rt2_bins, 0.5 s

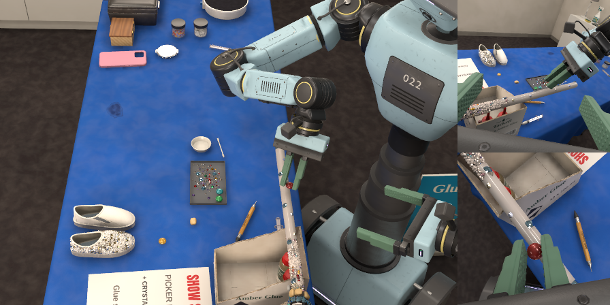R 419 -81 964, 47 18 -86, 33 -94 -2, 18. L 461 147 1096, 13 -96 -24, -99 -15 5, 110. Camera 1213 410 2000, -53 -45 -72, -68 73 4

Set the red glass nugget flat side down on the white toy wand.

0 127 123 112 128 128 128 224 128 128 128 128 128 128 0
